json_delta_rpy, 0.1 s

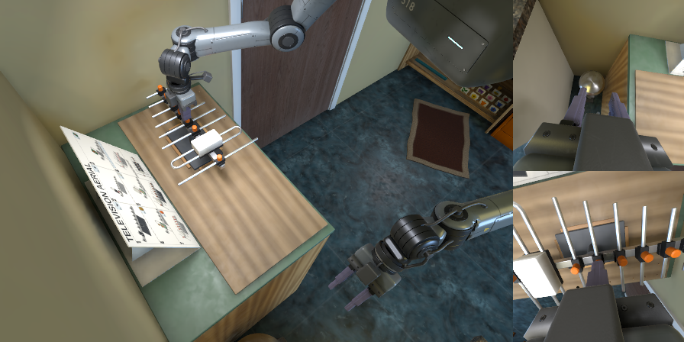R 519 -378 150, 0 0 -100, 22 -98 0, 0. L 371 317 207, 63 11 -77, 17 -99 0, 44. Base. Camera 642 371 967, -25 -48 -84, -91 42 4

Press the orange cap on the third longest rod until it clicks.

{"right": {"position": {"x": 0.2, "y": -0.1, "z": -2.2}}}
